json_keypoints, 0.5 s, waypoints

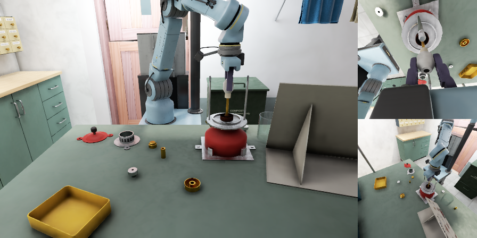R 463 285 222, 1 0 -100, 100 1 1, 30. Base. Camera 1184 180 405, -92 -7 -39, -6 100 -3
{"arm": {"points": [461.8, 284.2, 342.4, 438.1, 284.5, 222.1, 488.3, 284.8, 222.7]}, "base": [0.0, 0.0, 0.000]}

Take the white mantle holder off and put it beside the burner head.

{"arm": {"points": [426.0, 267.4, 381.8, 404.5, 272.0, 261.6, 449.7, 265.4, 261.9]}, "base": [0.0, 0.5, 0.000]}
